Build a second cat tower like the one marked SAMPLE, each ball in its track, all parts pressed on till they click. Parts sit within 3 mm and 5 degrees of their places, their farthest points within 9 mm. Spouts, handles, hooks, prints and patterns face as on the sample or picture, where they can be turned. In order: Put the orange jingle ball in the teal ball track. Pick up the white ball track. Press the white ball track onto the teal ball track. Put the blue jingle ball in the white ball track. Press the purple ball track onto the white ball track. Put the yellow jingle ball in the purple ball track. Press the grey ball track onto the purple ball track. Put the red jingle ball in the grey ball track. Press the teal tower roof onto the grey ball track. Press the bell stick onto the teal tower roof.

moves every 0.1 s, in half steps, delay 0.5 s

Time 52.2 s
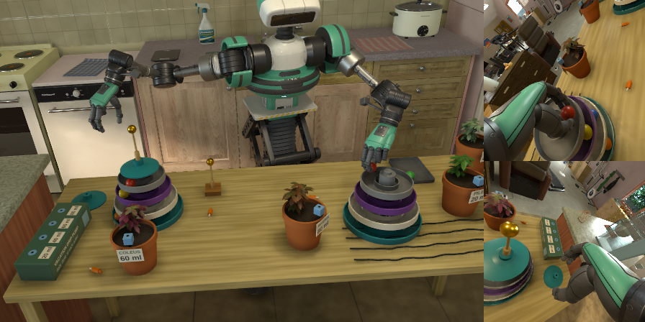C531 R375655577501600501435501424059t515510624i523584625m506584625r490540566l478539559e411644668 L595683543500600500565501576026t516476624i524435625m507434625r490457556l478458551e630663636

R463612491500520502500e500508484
R473614491498518501500e500508484
R483614494498518501500e500512482
R491608494500518502500e502516476
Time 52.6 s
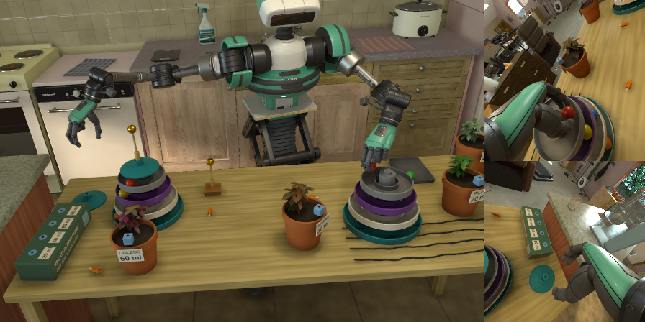C531 R354670576501600500425501434059t515510624i523584625m506584625r490540566l478539559e410644665 L595683543500600500565501576026t516476624i524435625m507434625r490457556l478458551e630663636

R497590495500514502500
R499562496498510501500
R500532500
R500508500
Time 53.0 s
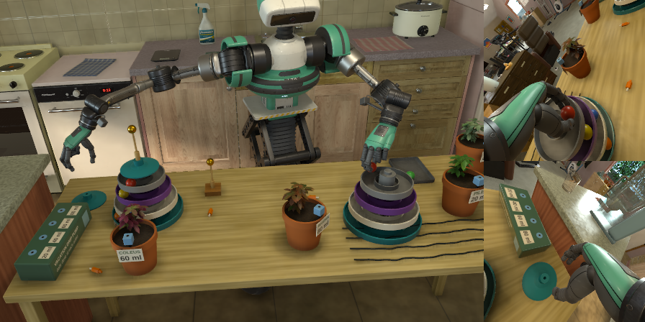C531 R345694575500600501417500445059t515510624i523584625m506584625r490540566l478539559e410645661 L595683543500600499565501576026t516476624i524435625m507434625r490457556l478458551e630663636

hold
hold
hold
hold
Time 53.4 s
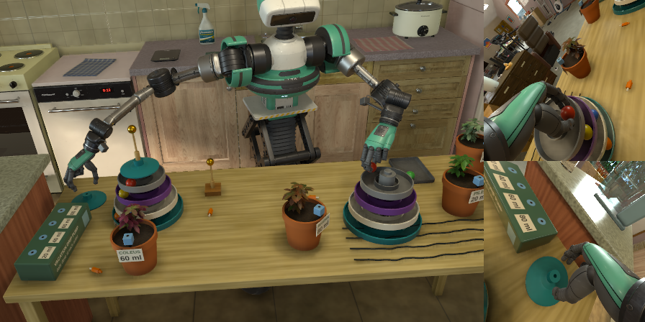C531 R343714575500600500411500454059t515510624i523584625m506584625r490540566l478539559e410647657 L595683543500600500565501576026t516476624i524435625m507434625r490457556l478458551e630663636

R502498499
Lt501481495i499508498
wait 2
R498520501t500506501i500494501m500496501 L503514497t500491498i499504499m500505498
R495538503e502508490 L503528495t500501500i499500500m500501500
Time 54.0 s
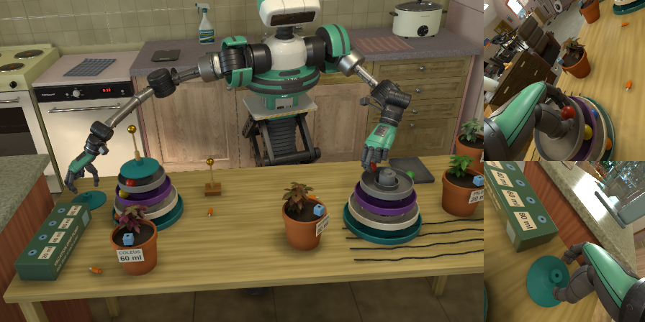C531 R343715575499600500411499454059t515510624i523584625m506584625r490540566l478539559e410648656 L595683543500600500565501576026t516476624i524435625m507434625r490457556l478458551e630663636

R498538501m500495500e503512488 L503530497i500499500m500499500
R500526500t500504500i500495500m500495500 L500520498t500501500i500498500m500498500
R500514502t500504500i500494500m500495500 Lt500501500i500498500m500498500
R500508502t500504500i500494500m500495500 L500500502t500502500i500497500m500497500
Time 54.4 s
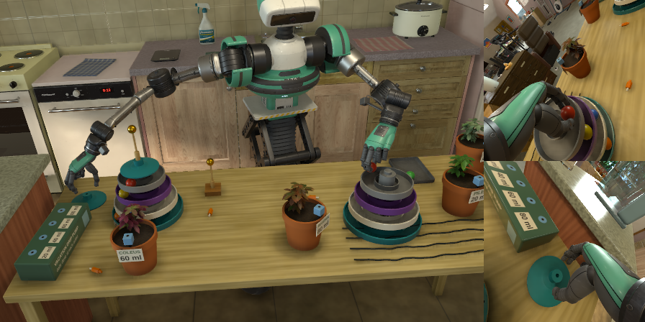C531 R343715574499600500411499454058t515510624i523583625m506583625r490540566l478539559e410647656 L595683543500600499565501576026t516476624i524435625m507434625r490457556l478458551e630663636

Rt500504500i500493500m500495500 L500490500t500507500i500492500m500491500r500501502l500502503
Rt500505500i500493500m501495500 L500486500t500506500i500492500r500502506l500501503
Rt500505500i500493500m501495500 L500490500t500503500r500500505l500501503
Rt500505500i500493500m500495500 Lr500501503l501502504
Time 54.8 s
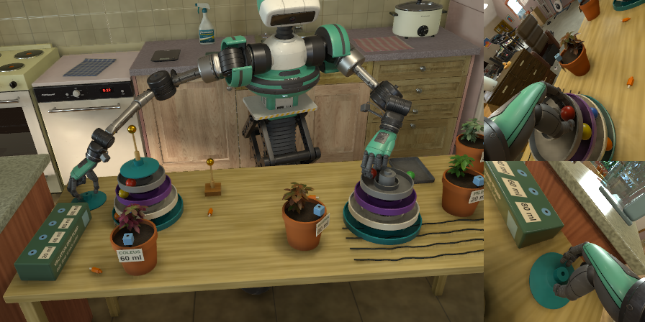C531 R343722575499600500411499454044t515517625i523576626m506577625r490540566l478539559e410649654 L595688542500600500565501576031t516478624i524433625m507432626r490457556l478458551e630664637

Rt500505500i500493500m500495500 Lr500500502
Rt500501500i500498499m500494500 Lr500500502l501501503
Rt500503500i500497499m500499500 Lr500500502
Rt501511498i499493498m500497499r500500499 Lr500500502l500500502
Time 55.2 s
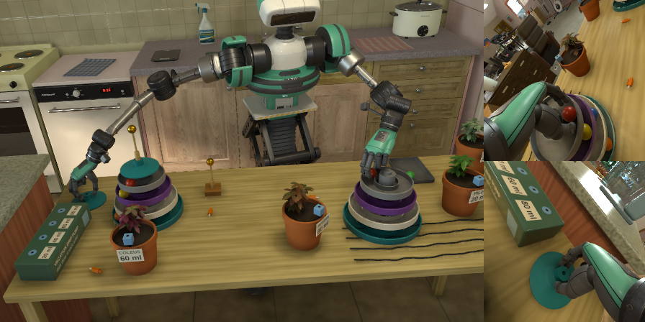C531 R343723575499600500411499454032t515522625i523567626m506570626r490540566l478539559e411649654 L595687542500600500565500576045t516484624i524425625m507424626r490459560l478459553e630664637

R500502502t502517496i499490498m499495498r500500497l501500498 Lr500500502
hold
Rm500494497r500500497l501501497 Lr500501501
Rt502516496i498490497r500500497 Ll501500501
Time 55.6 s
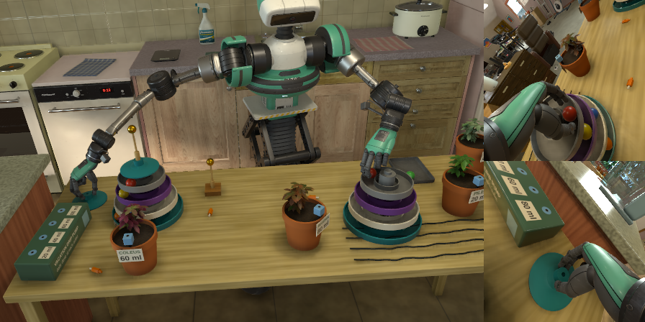C531 R343723575499600500411499454027t515522625i524563626m507565626r490540566l478539559e411649654 L595686542500600500565501576046t516484624i524424625m507423626r490459563l479461557e630664637

Rl500500498
Rt502517496r500500497l500500498
R500484500500498500500t503526492i497486495m499490496l500500498 L498488501
R502458500500496500500t504537485i497480492m499484493r500500497l500501498 L493466502500498500500
R504428501500492500500t505538485i497479492r500501498l500501498e498490526 L482458514500494500500
R504404501500488500500t505539484i496478491m499482492l500501498e498490526 L469472534500492500500
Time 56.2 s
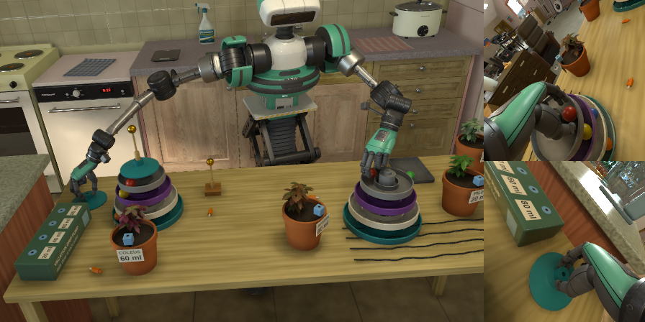C531 R343723575499600500411499454024t515525625i524562626m507565625r490540562l479540556e411649654 L595686542500600500565501576046t516484624i524424625m507423626r490460566l479461559e630664637

R506390499500484500500t506541481i494477490m499480491r499501499e498488524 L467494558502490500500
R510386500500484500500r499501499l500501499e497484520 L480512582502490500500
R515388499502486499500e498486510 L493524597502490500500
R517388498502486499500r500501499e497482503 L502522599502488500500
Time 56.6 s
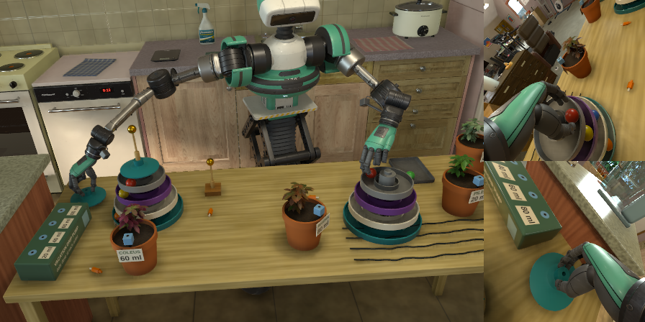C531 R343717575499600500412499452022t515526624i525562626m506565625r491540558l479540553e410648655 L594682542500600499564501577046t516484624i524424625m507423626r490460566l479461560e630663636

R522388495500484500500e498484501 L507516598502488500500
R526390496500484500500e497484497 L507508598502488500500
R532394495500486500500e496486491 L504504585502490500500
R540396495500486500500e496484491 L501506564502492500500
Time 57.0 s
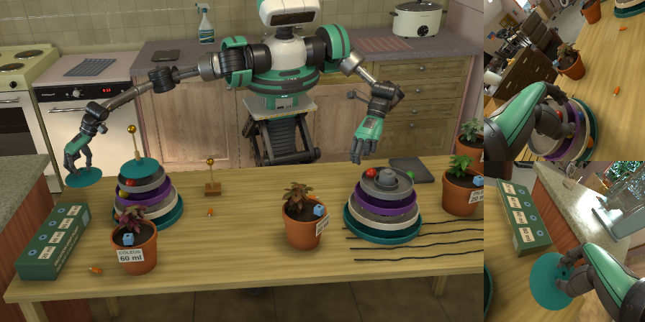C531 R345694575499600500418499443021t515526624i526561626m506565625r490542557l478542551e410645661 L588682557500600500558500582046t516484624i524424625m507423626r490460566l479461560e634667643

R547398491500486500500e497484487 L501506537t499500500
R556406489502484499500e497486479 L501504515502498500500
R567412488500484498500e496484481
R578422486500486500500e498488483
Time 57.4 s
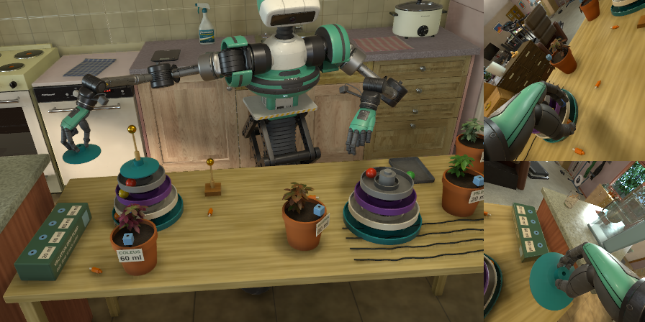C531 R350669574499600500425500434021t515527624i526561626m506566625r490542556l478542551e409642662 L589684578500600499550500587046t516484624i524424625m507423626r490460566l479461560e643671661

R588432486500486500500e498490483
R596442486500486500500e498490481
R602456486502486499500e499492479
R608468481500484498500e500496484
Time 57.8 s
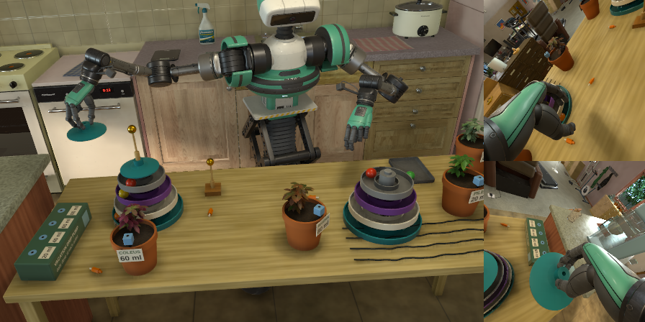C531 R361648572500600500433500426021t515527624i526561626m506566625r490542556l478542551e408639659 L589685585500600500547500588046t515484624i524424625m507423626r490460566l479461560e646670669

R608480481500484498500t507541481i494476489r500501499e500494484
R610488481500486498500e500494482
R612494480500486498500e499490479
R611498482500486500500e502488476
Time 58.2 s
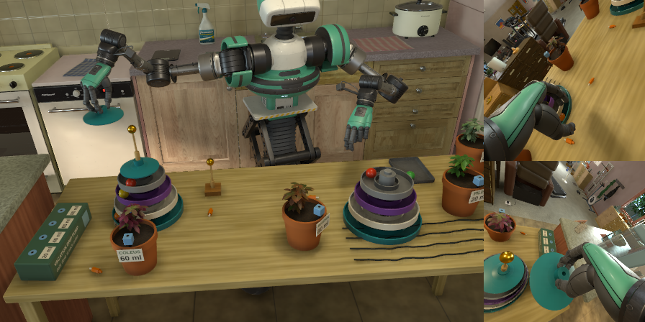C531 R380634569499600500441499419021t515527624i526561626m506566625r490542556l478542551e408637656 L589685585500600500547500588046t515484624i524424625m507423626r490460566l479461560e646670669

R612502480500484500500t501541481i500475490m500483492e500488473
R611504482500484498500e502486467
R611504482500486498500t498542481m501485493e504484460
R611504482500486498500
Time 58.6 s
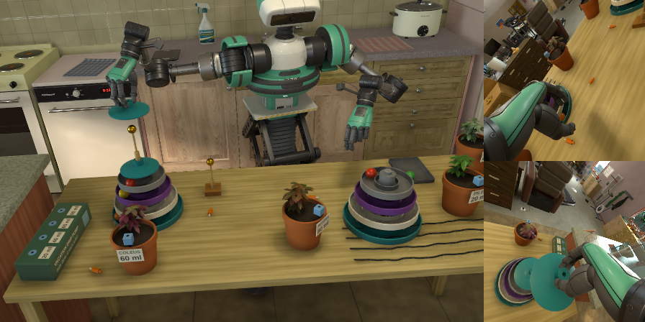C531 R404630565499600500450499413022t518526625i520563626m505564625r490543556l478542551e408635652 L589685584500600500547500588046t515484624i524424625m507423626r490460566l479461560e646670669

R611504482500484498500t496541481
R609504483500484498500
R609506483500486500500
R611506482500486500500
